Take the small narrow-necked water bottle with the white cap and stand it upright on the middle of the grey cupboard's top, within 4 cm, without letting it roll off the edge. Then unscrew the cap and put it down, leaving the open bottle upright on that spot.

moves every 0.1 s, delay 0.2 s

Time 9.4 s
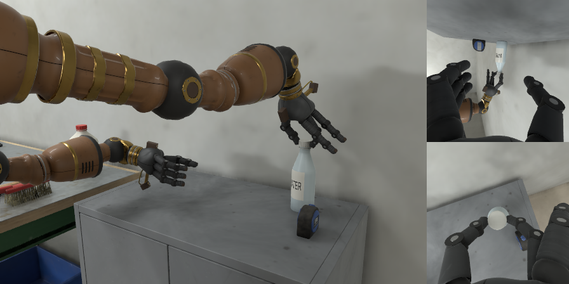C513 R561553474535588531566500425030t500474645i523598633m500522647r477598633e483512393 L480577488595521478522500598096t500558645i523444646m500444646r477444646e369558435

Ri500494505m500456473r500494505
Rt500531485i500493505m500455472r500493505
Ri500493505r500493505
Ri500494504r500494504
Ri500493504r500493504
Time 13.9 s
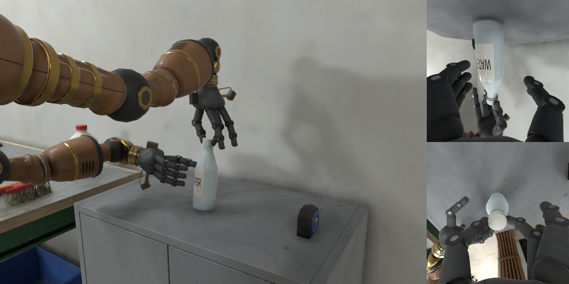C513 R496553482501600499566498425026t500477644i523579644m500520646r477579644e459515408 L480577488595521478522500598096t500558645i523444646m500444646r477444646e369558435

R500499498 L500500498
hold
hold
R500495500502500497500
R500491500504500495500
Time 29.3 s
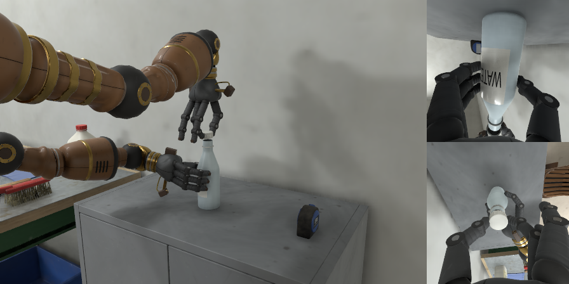C513 R495548482500600500436500423025t500478644i523578645m500522646r477577645e459514408 L494580482595521478522500598056t500539644i523466646m500466646r477466646e379550436

hold
R501499497502501500500 Lt500479496i500512498m500512498r500511498
R504499491506504499500 Lt500496500i500502500m500502500r500502500
R506500485510506498500 L499499500t500501500i500499500m500499500r500499500
R509500479513508497500 Lt500502500i500498500m500498500r500498500
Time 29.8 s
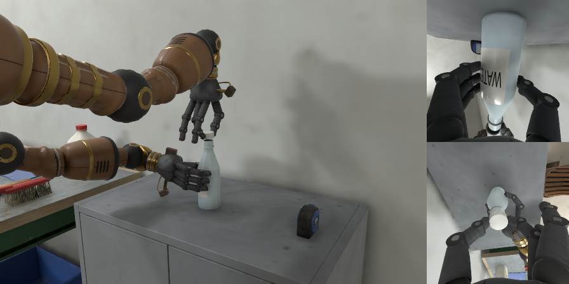C513 R496547481501600502435502424025t500478644i523578645m500522646r477577645e459516408 L494580482595521478522500597056t500539644i523466646m500465646r477465646e379550436

R510500475515509496500 Lt500503500i500497500m500497500r500497500
R511501474516510496500 Lt500505500i500492500m500493500r500493500
R511505473518512495500 Lt500515500i500484500m500485500r500485500
R512509471521514495500 L500500500t500519500i500480500m500480500r500480500
R512516471516515497500 Lt500514500
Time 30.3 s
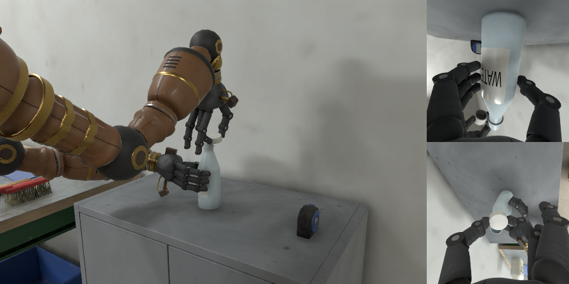C513 R501548469510595528425526440025t500479644i523578645m500522646r477577645e458540396 L494580482595521478522500598066t500544645i523460647m500460647r477460647e379550436

R511529475502514502500
R509543483490513508500
R507552491483512511500 Lm500499500r500499500
R504554497480510512500
R503553499481509512500
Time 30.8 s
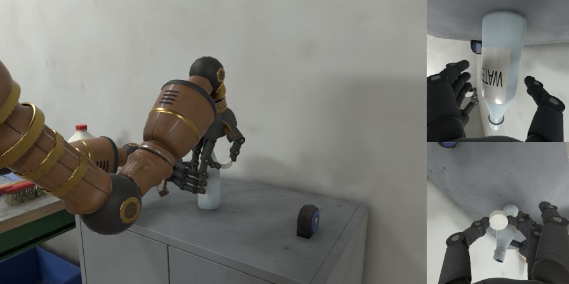C513 R507564457516594531411528464025t500479644i523578645m500522646r477577645e458557379 L494580482595521478522500598099t500559645i523442647m500442647r477442647e379550436

R502549498483508510500
R501541497488506507500
R500532499494503504500
R500524500498501501500
R500518499 L499499499
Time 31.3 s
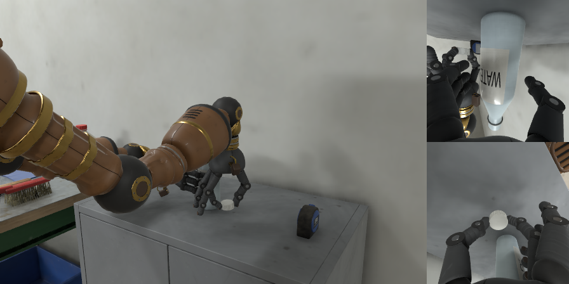C513 R508590455500600501404501473025t500479644i523578645m500522646r477577645e461550385 L494580482595521478522500598100t500559645i523442647m500442647r477442647e379550436

R499513499500500500500
R499509500 L499499500
R500505502 L500500501
R499503501
R499501500
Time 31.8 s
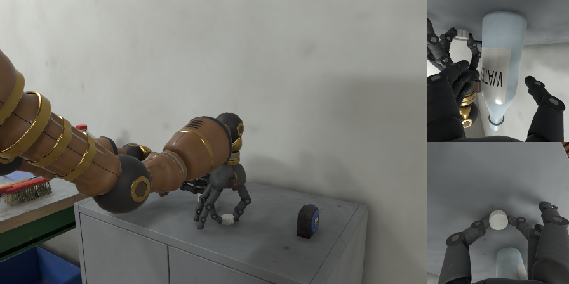C513 R508599455500600500404500473025t500479644i523578645m500522646r477577645e461550384 L494580482595521478522500598100t500559645i523442647m500442647r477442647e379550435

hold
hold
R500501499t500528486m500458477 L495499500
Rt500513495m500479493 L490498501
Rt500499500m500500501 L485497503
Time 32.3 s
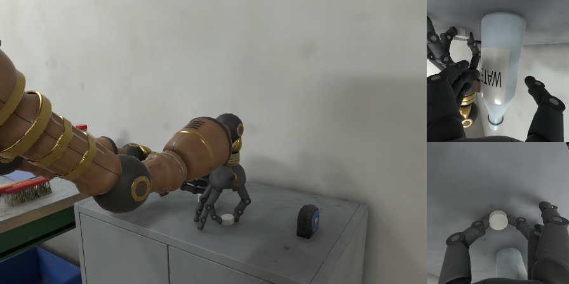C513 R508599455500600500404500473025t500479644i523578645m500522646r477577645e461550385 L494580482595521478522500598100t500559645i523442647m500442647r477442647e379550436

Rt500498500m500501500 L481494505
Rt500498500m500503500 L477493505
Rt500498500m500504500 L475492505
Rt500491500i500509495m500511500r500509495 L474490506
R499500499t500485500i500514492m500516500r500517491 L474489506
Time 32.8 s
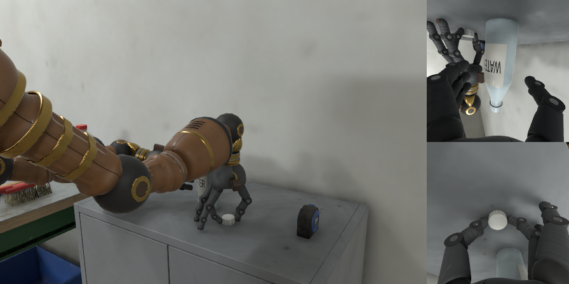C513 R508599455500600500404500473030t500475644i523578645m500523646r477577645e461550385 L484577484595521479522500598100t500559645i523442647m500442647r477442647e373557433

R500493499t500483500i500516491m500517500r500517491 L475489505
R500484499t500490500i500515490m500514499r500513492 L477489505
R501474498502500499500t500497500i500511491m500503500r500510492 L482490504
R502467495503500498500t500502500i500506495m500497500r500505496 L486493502
R504460490506500496500r500507494 L492496501
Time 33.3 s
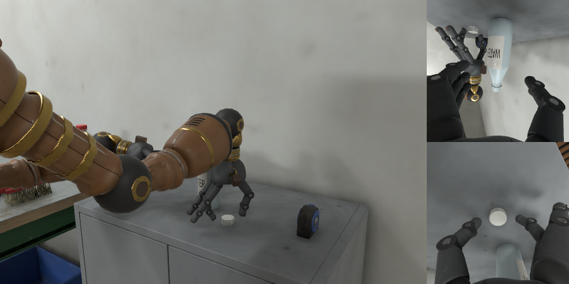C513 R508596455500600500404500473061t500461645i523595636m500540646r477595635e461550385 L472572487595521479522500598100t500559645i523442647m500442647r477442647e364563431

R505457487509500494500i500503498m500496500r500504496
R505463488508500494500i500504496r500503497
R503472491506500496500
R501484495
hold
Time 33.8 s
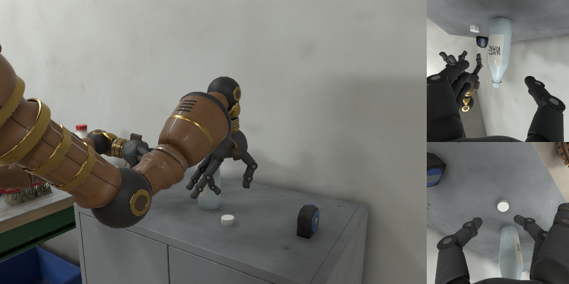C513 R511574450509599513404512474057t500462645i523600631m500537646r477602630e462554379 L468571488595521478522500598100t500559645i523442647m500442647r477442647e361564432

hold
hold
L502500499
hold
R500499499
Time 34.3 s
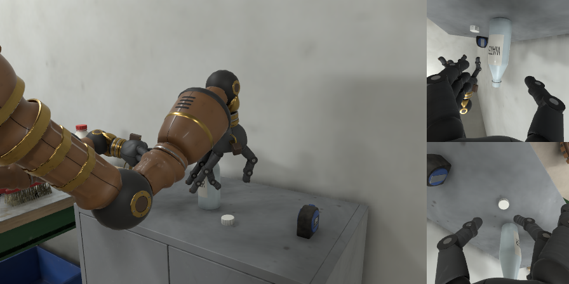C513 R511572450509599514404513474056t500462645i523602629m500536646r477602629e462555379 L468571488595521478522500598100t500559645i523442647m500442647r477442647e361564431

hold
hold
R499500501
hold
hold
hold
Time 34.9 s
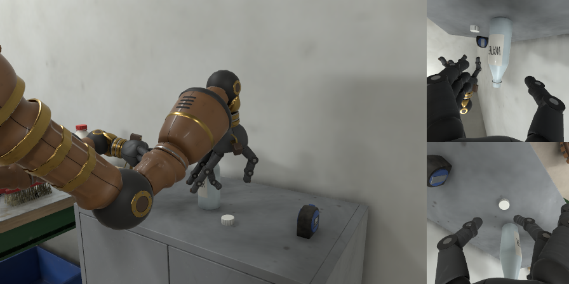C513 R511572449509599514404513474056t500462645i523602629m500536646r477602629e462555379 L468571488595521478522500598100t500559645i523442647m500442647r477442647e362564431

hold
hold
hold
hold
hold
L499498499
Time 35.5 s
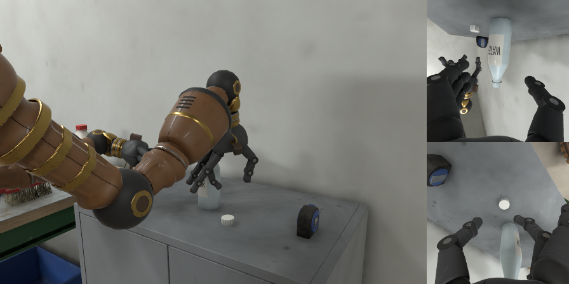C513 R511572450509599514404513474056t500462645i523602629m500536646r477602629e462555379 L468571488595521478522500598100t500559645i523442647m500442647r477442647e361564432

R499499499
R500500501
hold
hold
hold
hold
R500499498
hold
hold
L500500500
hold
hold
hold
hold
hold
hold
hold
hold
hold
hold
hold
R500499499
hold
hold
R500500500
L499499499
hold
L498500500
hold
hold
L500499500
hold
hold
hold
hold
hold
hold
hold
hold
hold
hold
R499499499
L500499499
L500500500
hold
L499500501
hold
R500499499
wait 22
L500499498
hold
hold
hold
hold
hold
hold
hold
hold
hold
hold
hold
hold
hold
hold
hold
hold
hold
hold
hold
hold
hold
R499499500 L499499500
R499499499
L500499500
R500500501 L500500500
hold
hold
hold
hold
hold
hold
hold
hold
hold
hold
R500500499
hold
L500500500
hold
hold
hold
hold
hold
hold
hold
hold
hold
hold
hold
hold
hold
L501499499
hold
R500499499
R499499500 L499500500
hold
hold
hold
hold
R500500500
done
